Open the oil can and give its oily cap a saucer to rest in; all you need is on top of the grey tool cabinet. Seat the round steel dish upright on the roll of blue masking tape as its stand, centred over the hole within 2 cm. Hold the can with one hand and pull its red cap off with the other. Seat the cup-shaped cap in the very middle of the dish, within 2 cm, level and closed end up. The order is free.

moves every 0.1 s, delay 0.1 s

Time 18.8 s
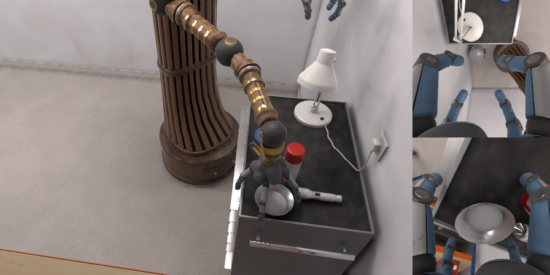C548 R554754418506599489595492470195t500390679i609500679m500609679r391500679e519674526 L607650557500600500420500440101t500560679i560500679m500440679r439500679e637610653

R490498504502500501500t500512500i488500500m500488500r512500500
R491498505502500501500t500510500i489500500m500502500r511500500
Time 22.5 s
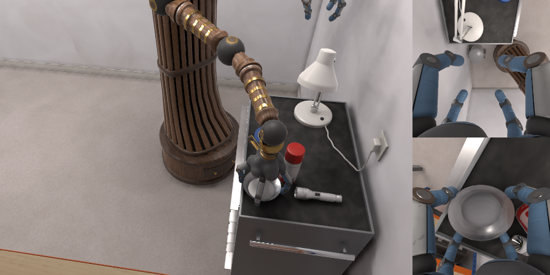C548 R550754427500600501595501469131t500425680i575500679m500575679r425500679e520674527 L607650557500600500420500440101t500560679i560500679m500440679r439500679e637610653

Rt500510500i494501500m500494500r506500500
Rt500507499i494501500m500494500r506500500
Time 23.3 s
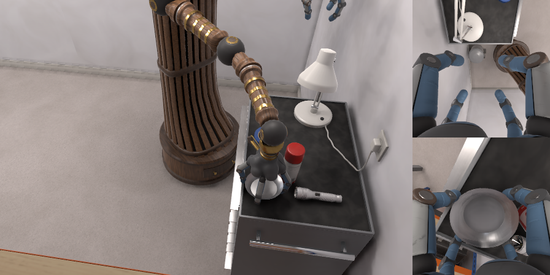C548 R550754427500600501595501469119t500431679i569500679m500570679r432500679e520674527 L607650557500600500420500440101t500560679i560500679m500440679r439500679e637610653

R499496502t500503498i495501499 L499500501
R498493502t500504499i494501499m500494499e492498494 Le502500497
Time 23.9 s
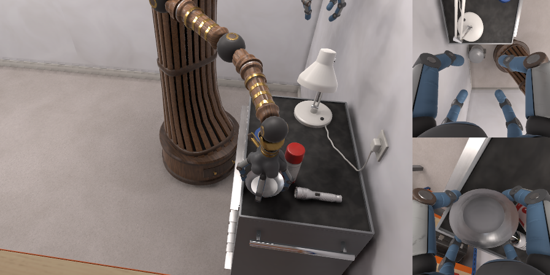C548 R550749427500600501595500469118t500432679i567500679m500569679r432500679e520670527 L607650558500600500420500440101t500560679i560500679m500440679r439500679e638608653

R499481502e491484493 Le505493497
R498480502e491484493 Le505492497
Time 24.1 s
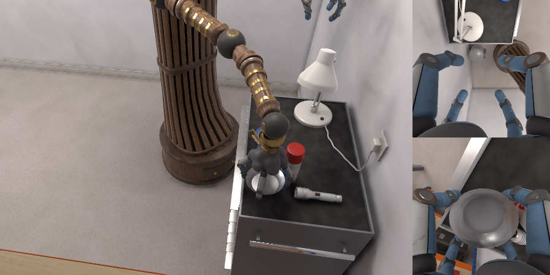C548 R551745427500600500595500469118t500432680i567500679m500569679r432500679e520666527 L607650558500600500420500440101t500560679i560500679m500440679r439500679e639606653

R498479502e491483493 Le505492497
R498480503e491483493 Le505493497
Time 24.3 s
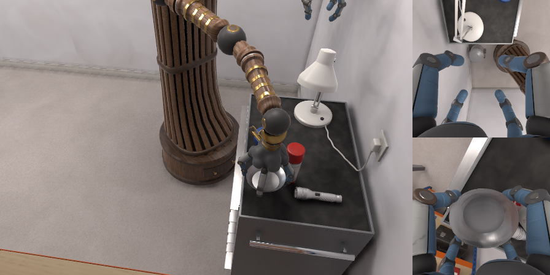C548 R550741427500600500595500469118t500432680i567500679m500569679r432500679e520662527 L607650558500600500420500440101t500560679i560500679m500440679r439500679e640604654

R498481503e491484493 Le505493496
R498484502e490487493 Le504494496
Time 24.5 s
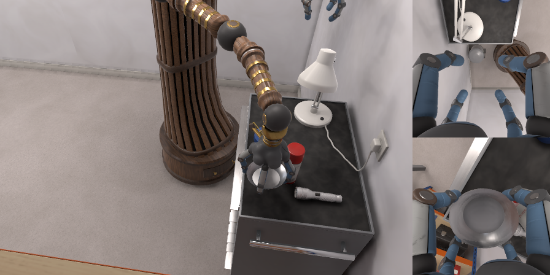C548 R550737427500600501595500469118t500432680i567500679m500569679r432500679e520658528 L607650558500600500420500440101t500560679i560500679m500440679r439500679e641602654

R499487502e490490492 L498499501e503496497
R498490502e491493493 L499498501e502498497
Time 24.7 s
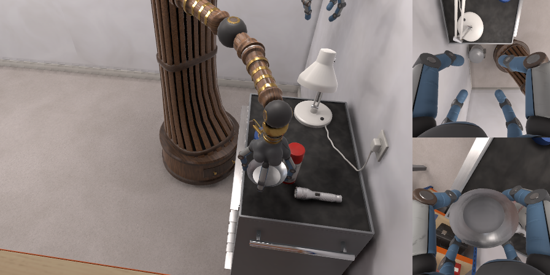C548 R550734427500600500595501469118t500432680i567500679m500569679r432500679e520654527 L607650558500600500420500440101t500560679i560500679m500440679r439500679e642600654

R498492502e491496493 Le501499496
hold
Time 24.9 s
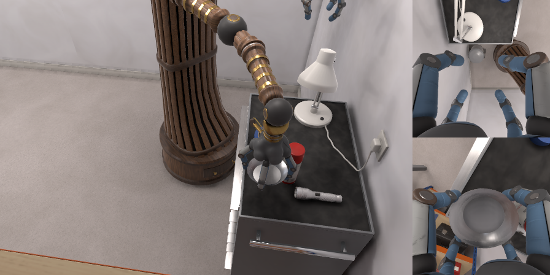C548 R550732427500600500595500469118t500432680i567500679m500569679r432500679e520652527 L607650557500600500420500440101t500560679i560500679m500440679r439500679e642599654

hold
hold
hold
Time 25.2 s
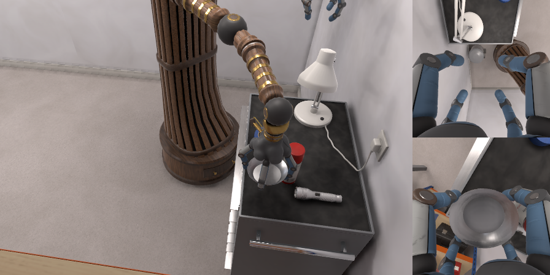C548 R550732427500600501595501469118t500432680i567500679m500569679r432500679e520652527 L607650558500600500420500440101t500560679i560500679m500440679r439500679e642598654

R491498507500501500500
R482499512500503499500
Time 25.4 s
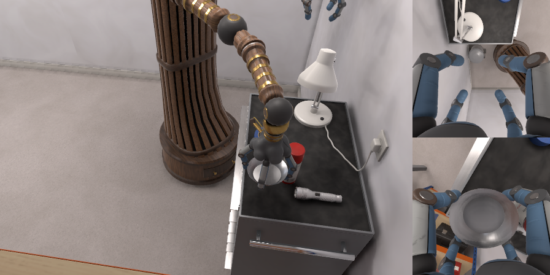C548 R550732427500600501595501469117t500432680i567500679m500569679r432500679e520652527 L607650557500600500420500440101t500560679i560500679m500440679r439500679e642598654

R477500519500505499500
R475501525500507499500
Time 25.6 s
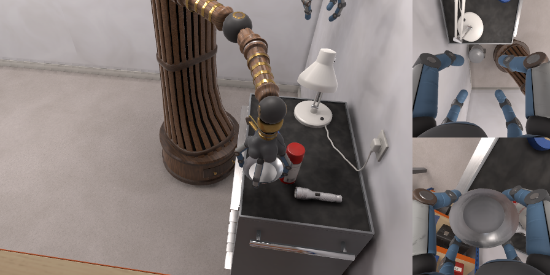C548 R545732430501600501594499466117t500432680i567500679m500569679r432500679e525652532 L607650557500600500420500440101t500560679i560500679m500440679r439500679e642598654

R478504533500509499500
R483506540500511499500
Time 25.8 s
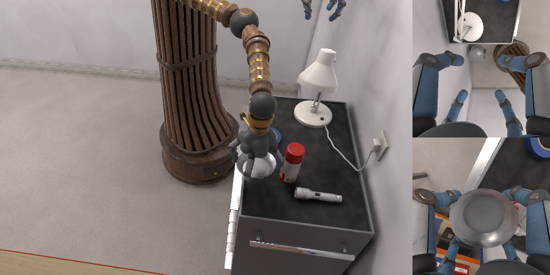C548 R540733436503600500592498460117t500432680i567500679m500569679r432500679e532652539 L607650558500600500420500440101t500560679i560500679m500440679r439500679e642598654

R496507544501511500500
R509507546501511500500
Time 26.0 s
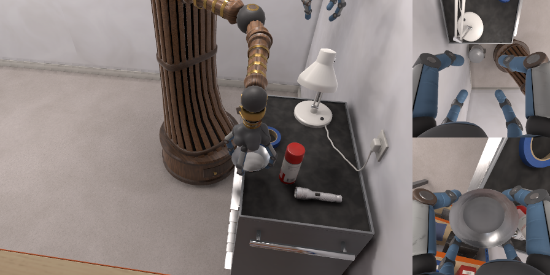C548 R537734445504600499588496452117t500432680i567500679m500569679r432500679e539652547 L607650558500600500420500440101t500560679i560500679m500440679r439500679e642598654

R518508545501510499500
R523508543501509499500
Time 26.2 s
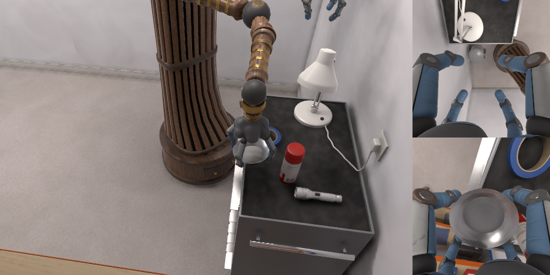C548 R540736455505600499584495445117t500432680i567500679m500569679r432500679e545653557 L607650558500600500420500440101t500560679i560500679m500440679r439500679e642598654

R525508542501508499500
R526508541501508499500
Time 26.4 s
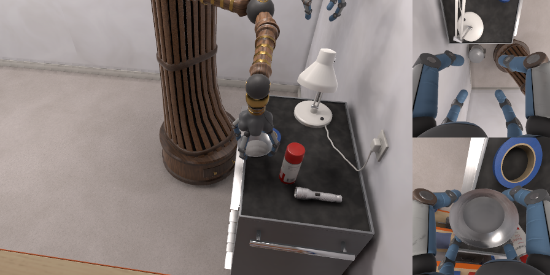C548 R546738464506600499580495440117t500432680i567500679m500569679r432500679e550653566 L607650558500600500420500440101t500560679i560500679m500440679r439500679e642598654

R525507541501508499500
R525507541501508499500e511506535
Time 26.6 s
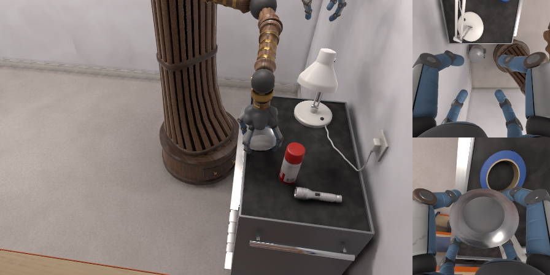C548 R552740473507600499576494435117t500432680i567500679m500569679r432500679e554653575 L607650558500600500420500440101t500560679i560500679m500440679r439500679e642598654

R523508538500508499500
R520510534500507499500
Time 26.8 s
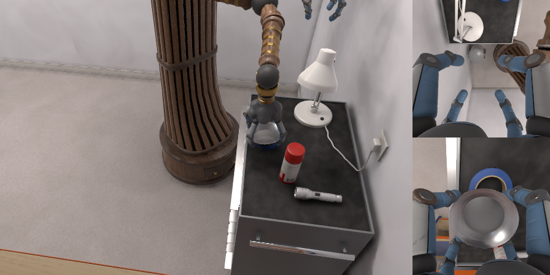C548 R558742482508600499571494430117t500432680i567500679m500569679r432500679e556654584 L607650558500600500420500440101t500560679i560500679m500440679r439500679e642598654

R513515524501504499500
R507520512501502499500
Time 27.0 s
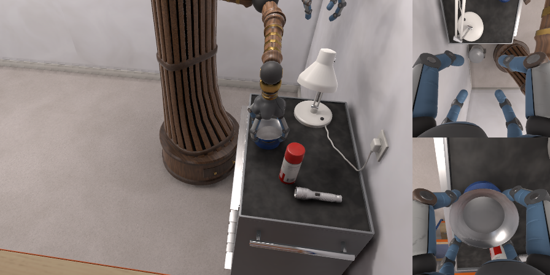C548 R562744490508600498568493427117t500432680i567500679m500569679r432500679e558654593 L607650558500600500420500440101t500560679i560500679m500440679r439500679e642598654

R501519503
R498514501501500500500
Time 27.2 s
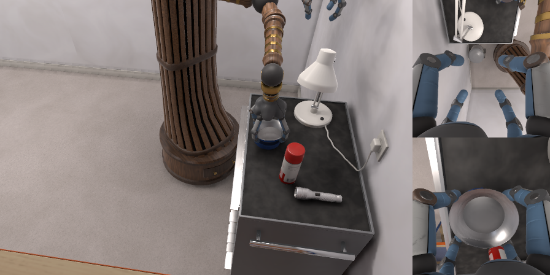C548 R563749491509600498567493426117t500432680i567500679m500569679r432500679e558656595 L607650558500600500420500440101t500560679i560500679m500440679r439500679e642598654

R498507500t500500499i502500500m500499499r499500500
Rt500499498m499500499
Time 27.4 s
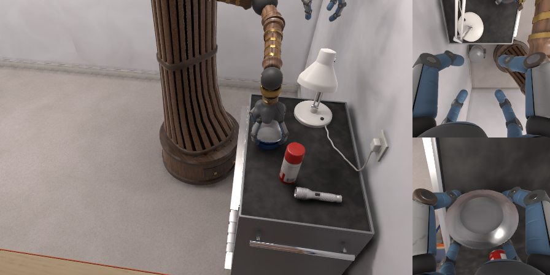C548 R563752491508600499567494426114t500433680i564500679m501567679r434500679e558658594 L607650557500600500420500440101t500560679i560500679m500440679r439500679e642598654

R499499501t500498498m499501499
L498499501
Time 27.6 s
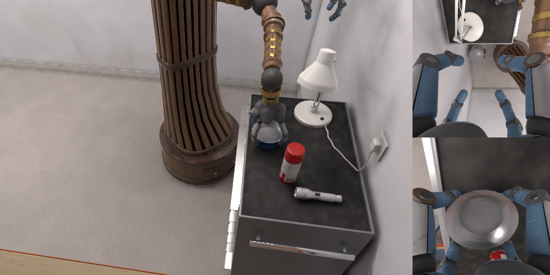C548 R563752491508600499567494426115t500432678i567500679m500567678r433500679e558658594 L607650558500600500420500440101t500560679i560500679m500440679r439500679e642598654

Rt500500501m499501500
Rt500501501m500500501
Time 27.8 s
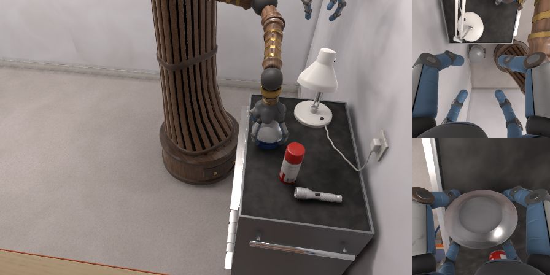C548 R563752491508600499567494426117t500431678i567500679m500568678r433500679e558658594 L607650558500600500420500440101t500560679i560500679m500440679r439500679e642598654

R498499499
R498499498t500502500m501499501
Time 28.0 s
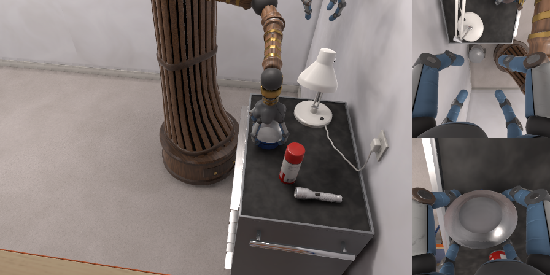C548 R563752491508600499567494426117t500432679i567500679m499568679r433500679e558658594 L607650558500600500420500440101t500560679i560500679m500440679r439500679e642598654

Rm502497500
Rt500503501
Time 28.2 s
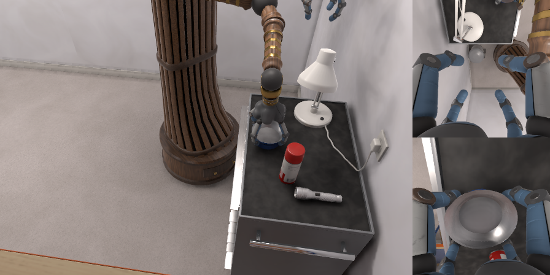C548 R563752491508600499567494426116t500432679i567500679m500568679r433500679e558658594 L607650558500600500420500440101t500560679i560500679m500440679r439500679e642598654

Rm502496500
Rt500503501m500496499
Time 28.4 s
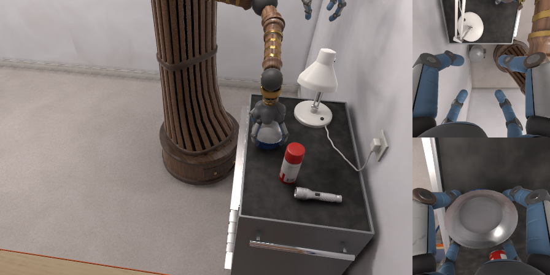C548 R563752491508600499567494426115t500433679i567500679m501568679r433500679e558658593 L607650558500600500420500440101t500560679i560500679m500440679r439500679e642598654

Rt500501500m500498500
Rt500500499m499500500 L497500500
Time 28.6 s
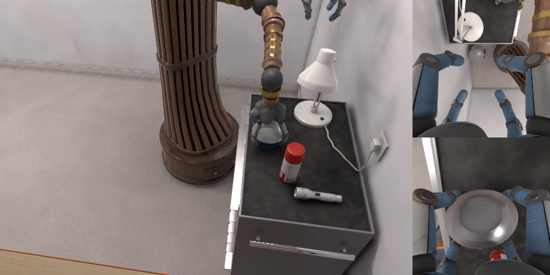C548 R563752491508600499567494426114t500433680i567500679m501567679r433500679e558658594 L607650558500600500420500440101t500560679i560500679m500440679r439500679e642598654

Rt500499499i501500500m500502500r499500500 L496500499
Rt500498499i502500500m500502500r498500500 L495500499
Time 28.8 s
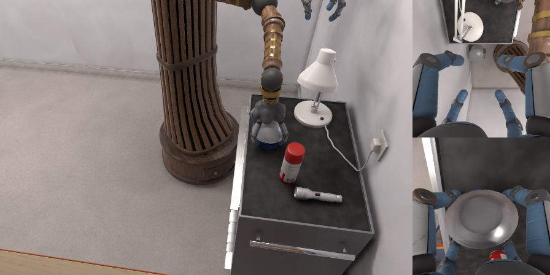C548 R563752491508600499567494426115t500433679i567500679m501568679r433500679e558658593 L607650558500600500420500440101t500560679i560500679m500440679r439500679e642598654

Rt500497500i503500500m500503500r497500500
Rt500497500i504500500m500503500r496500500 L496500500
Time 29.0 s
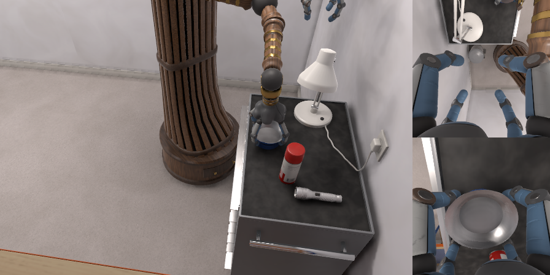C548 R563752491508600499567494426118t500432679i568500679m501569679r432500679e558658593 L606650557500600500420500440101t500560679i560500679m500440679r439500679e642598653

Rt500492500i508500500m500509500r492500500 L496500500499501499500
Rt500488500i513500500m499513500r487500500 L496500499
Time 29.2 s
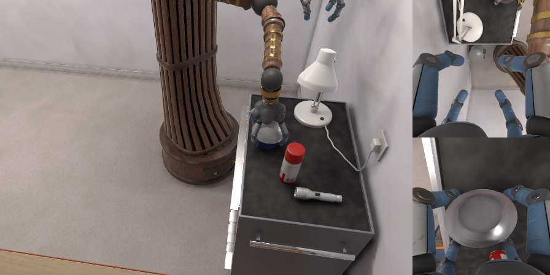C548 R563752491508600499567494426122t500430679i571500679m501571679r429500679e558658594 L606650557500600500420500440101t500560679i560500679m500440679r439500679e642598653

R499495501t500484500i516500500m499516500r484500500 L496499499
R499486500t500485500i516500500m499515500r484500500 L496500499
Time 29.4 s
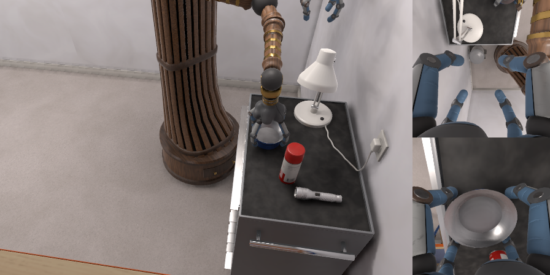C548 R563752491508600499567494426139t500421679i579500679m501579679r421500679e558658594 L605651557501600499420500441101t500560679i560500679m500440679r439500679e642598653

R497475499499500499500t500490500 L496500499
R495465498500500497500 L496500500
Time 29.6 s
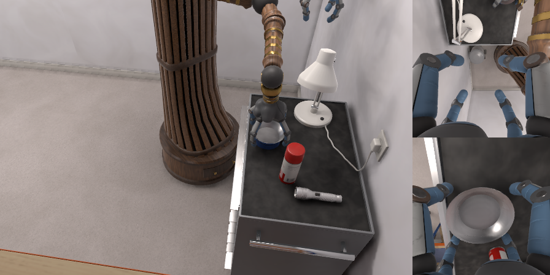C548 R563748490509600499567493426158t500411679i589500679m500589679r411500679e558657594 L605651556501600499420500441101t500560679i560500679m500440679r439500679e642598652

R490467493501499493500e499482488 L496500500
R484478485500498487500 L496500500
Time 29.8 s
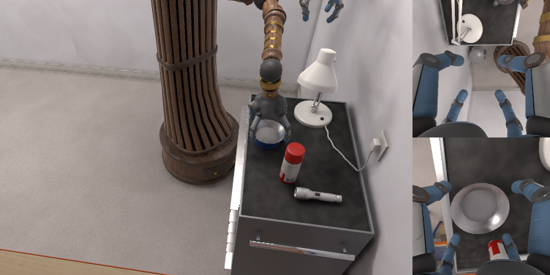C548 R562740490512599499567491426163t500409679i591500679m500591679r409500679e559652594 L605651556501600499420500441101t500560679i560500679m500440679r439500679e642598652

R479490481501498484500 L495500498
R477495479501499483500
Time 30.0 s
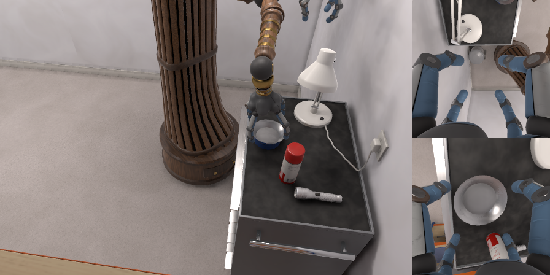C548 R559736486523597499567484427163t500409679i592500679m500592679r408500679e558648590 L604651556501600499420500440101t500560679i560500679m500440679r439500679e642598652

R478497479501499482500 L496500499500501499500
R479496480501498482500 L497500500
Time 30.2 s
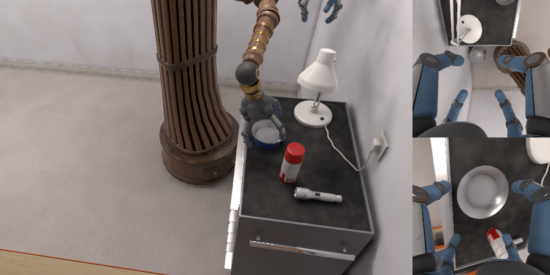C548 R555736481535594500565476428163t500409679i592500679m500592679r408500679e556645582 L603651556501600499420500441101t500560679i560500679m500440679r439500679e642598651

R480496480500498482500 L497500501
R482496480500498482500 L497500501
